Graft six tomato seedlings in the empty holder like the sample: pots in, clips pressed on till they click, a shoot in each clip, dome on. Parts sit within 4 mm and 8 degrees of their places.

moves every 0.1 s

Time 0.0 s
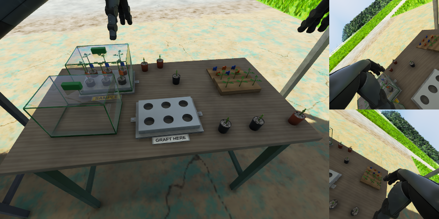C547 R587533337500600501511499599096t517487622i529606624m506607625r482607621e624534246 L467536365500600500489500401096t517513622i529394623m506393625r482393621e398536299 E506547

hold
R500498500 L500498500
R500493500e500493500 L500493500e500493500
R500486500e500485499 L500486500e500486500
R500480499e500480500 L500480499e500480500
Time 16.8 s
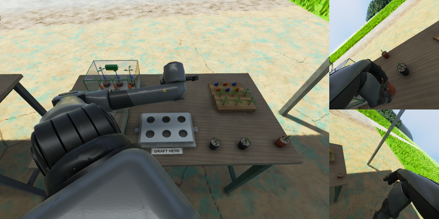C550 R637531243501600500578499562096t517487622i529606623m506607625r482607621e598532153 L507629385500600501523501403033t517479623i526431624m506429624r487458557e428588326 E552550

L525494450499505500500
L525495451499505500500
L523497453499505500500
L521499458499504500500e511508502
L515504470499503500500
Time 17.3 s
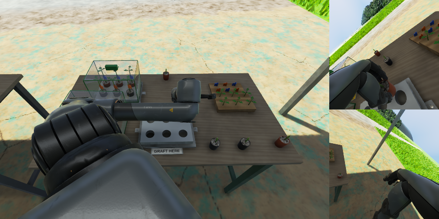C550 R637531242501600500578499562096t517487622i529606623m506607625r482607621e598532153 L518627362500600501515501401032t517479623i526431624m506429624r487458557e432592326 E552550

L509507482
L504505491
hold
L500500500
hold
L500502501
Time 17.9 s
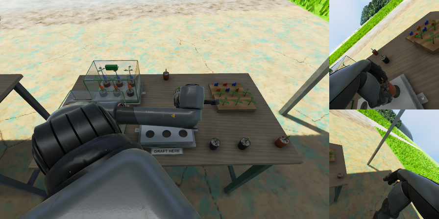C550 R637531242501600500578499562096t517487622i529606623m506607625r482607621e598532153 L520629357500600500514500401032t517479623i526431624m506429624r487458557e434594325 E552550

L501508502
L502515503
L501519504
L501520503
L500519501
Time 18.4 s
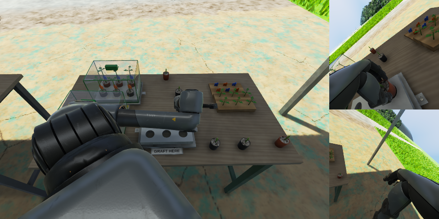C550 R637532242501600500578499562096t517487622i529606623m506607625r482607621e598532153 L521637359500600500514500401032t517479623i526431624m506429624r487458557e434595324 E552550

L500516500
L500509499
L500503500
L500501500
hold
Lt501493499i500503500m500504500
Lt500498500i500501500m500501500
Lt500501500i500499500m500499500
Lt500501500i500499500
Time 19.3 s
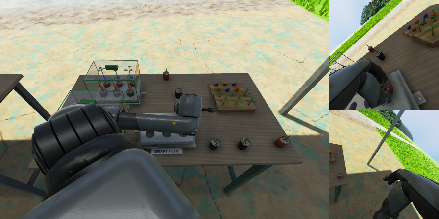C550 R637532243501600500578499562096t517487622i529606623m506607625r482607621e598532153 L521641359500600500514500401034t517479624i526430624m506428625r487458557e434596323 E552550

Lt500502500i500498500m500498500
Lt500502500i500497500m500497500
Lt500506500i501493500m500494500r500501502
Lt500507500i501492500m500493500r500501505
Li501493500r500501505
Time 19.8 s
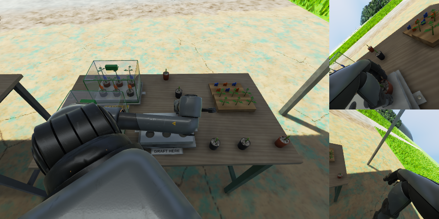C550 R637531242501600500578499562096t517487622i529606623m506607625r482607621e598532153 L521642359500600500514500401046t517485624i526423624m506422624r487459559e434596323 E552550

Lt500503500r500501506
Lr500501505
Lr500501504
hold
Lr500500501
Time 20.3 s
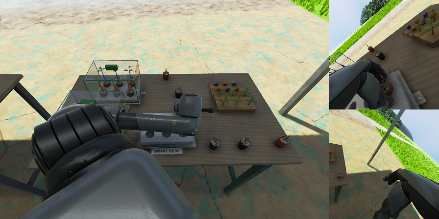C550 R637531242501600500578499562096t517487622i529606623m506607625r482607621e598532153 L521642359500600500514500401052t516488624i527420624m506419624r487460566e434596323 E552550

L500498500
L500491500e499496504
L500482500r500500501
L499471502
L498465507500502500500
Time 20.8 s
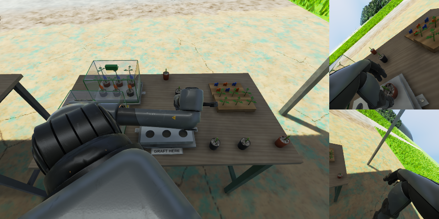C550 R637531242501600500578499562096t517487622i529606623m506607625r482607621e598532153 L521634359500600500514500401052t516488624i527420624m506419624r487460567e434594325 E552550

L495471522500507500500
L492481538500511500500e485477507
L490490548500513500500
L488496551500513500500
L488499551500513500500
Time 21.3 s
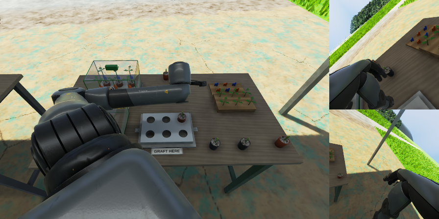C550 R637532242501600500578499562096t517487622i529606623m506607625r482607621e598532152 L516625381499600499493499400052t516488624i527420624m506419624r487460567e428585328 E552550

L489500551501513499500
L489499551501512499500
L488499551501512500500e501486509
L489499552501512500500
L489500551500513500500
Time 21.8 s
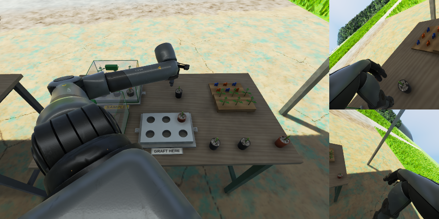C550 R637531242501600501578499562096t517487622i529606623m506607625r482607621e598532153 L511624409499600500470499405052t517488624i527420624m506419624r487460567e428578332 E552550

L489500551500513499500
L489500551501512499500
L489500551501512500500
L489500550501513500500
L490502547500513500500
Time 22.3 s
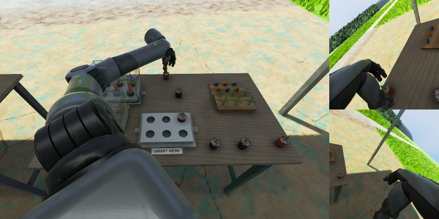C550 R637531242501600501578499562096t517487622i529606623m506607625r482607621e598532153 L505623436500600500448500415052t516488624i527420624m506419624r487460567e439574340 E552550

L492505540500512500500
L495509527501508500500
L498511514
L499508505
hold
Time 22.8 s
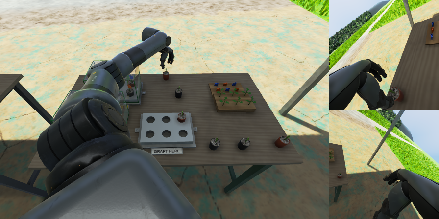C550 R637531242501600500578499562096t517487622i529606623m506607625r482607621e598532153 L502627447500600500440500420052t517488624i527420624m506419624r487460567e453574345 E552550

hold
hold
L499507501
L499514501
L500521500
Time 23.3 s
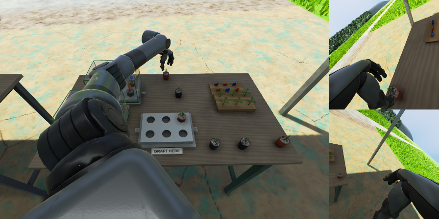C550 R637531243501600500578499562096t517487622i529606623m506607625r482607621e598532153 L502630447500600500440500420052t517488624i527420624m506419624r487460567e454575345 E552550

L499525500
L499525500
L500523500
L500519500
L500514500
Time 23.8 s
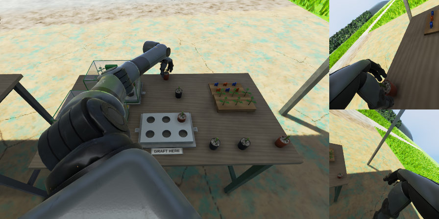C550 R637531242501600500578499562096t517487622i529606623m506607625r482607621e598532153 L502643447500600500440500420052t516488624i527420624m506419624r487460567e460579345 E552550

L500507500
hold
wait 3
Lt500495500i500505500m500505500
hold
Lt500495500m500505500
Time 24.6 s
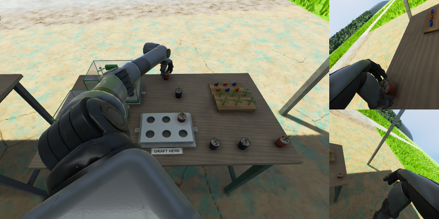C550 R637531242501600500578499562096t517487622i529606623m506607625r482607621e598532153 L502644447500600500440500420046t517485624i526423624m506423624r487460567e461580345 E552550

Lt500496500i500505500m500505500
Lt500496500m500505500
Lt500496500i500504500m500505500
Lt500496500i500504500m500505500
Lt500499500i500504500m500502500
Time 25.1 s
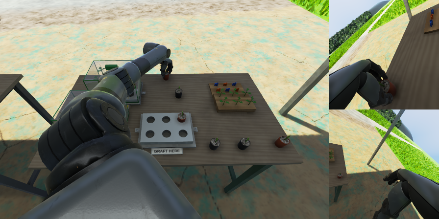C550 R637531242501600500578499562096t517487622i529606623m506607625r482607621e598532153 L502644447500600500440500420036t517480624i526428624m506429625r487460567e461580345 E552550

Lt500501500i500504500m500499500
Lt500496499i500501500m500501499
Lt501491499m500503499r500500498
Lt501490498i500501499m500504499r500500497
L500496500t501493499
